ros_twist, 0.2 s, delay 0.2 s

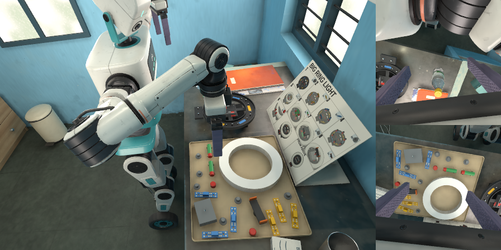R 343 -378 286, 1 1 -100, 3 100 1, 128. L 184 223 342, 0 0 -100, -35 94 0, 128. Base. Camera 294 -822 789, -4 70 -71, 99 -6 -11

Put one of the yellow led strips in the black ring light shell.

right_twist: {linear: {x: 0.008, y: -0.059, z: -0.009}, angular: {x: 0.15, y: 0.00, z: -0.43}}
right_gripper: {position: 0.128}
left_twist: {linear: {x: 0.000, y: 0.000, z: 0.000}, angular: {x: 0.00, y: 0.00, z: 0.00}}
left_gripper: {position: 0.128}
cmd_vel: {linear: {x: 0.000, y: 0.000}, angular: {z: 0.00}}
